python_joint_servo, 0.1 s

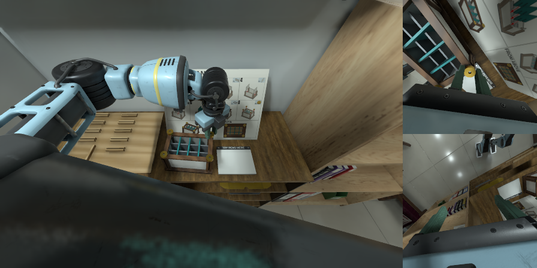R joints 18 120 29 130 -50 90 -132, 290 -321 359, 0 0 -100, 0 100 0, 110. L joints 103 23 -92 100 -95 87 130, 457 65 119, 0 0 -100, 80 -60 0, 25. Torso joints 471. Base. Head 15 53. Camera 142 19 542, 58 15 -80, 26 -97 0
right.servo_j([0.307, 2.094, 0.504, 2.269, -0.865, 1.566, -2.306])
right.gripper.move(0.110)
left.servo_j([1.803, 0.408, -1.599, 1.738, -1.655, 1.521, 2.266])
left.gripper.move(0.025)
torso.move(0.471)
base.move(0.000, 0.000, 0.000)
head.move(0.260, 0.931)

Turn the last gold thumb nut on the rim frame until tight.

right.servo_j([0.306, 2.093, 0.503, 2.270, -0.867, 1.565, -2.306])
left.servo_j([1.810, 0.408, -1.610, 1.740, -1.648, 1.511, 1.798])
left.gripper.move(0.020)
